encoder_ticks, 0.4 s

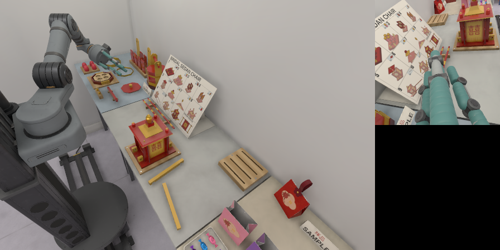R joints -59 -4 62 78 -97 131 76, 451 262 980, 35 -91 -22, -80 -41 43, 32. Torso joints 720. Base. Camera 146 -699 1505, 46 55 -70, 80 -60 5
1380,2005,2753,2935,947,3542,2910,32,720,0,0,2048

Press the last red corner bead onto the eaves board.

1465,1964,2607,3146,1191,3199,3217,32,720,0,0,2048
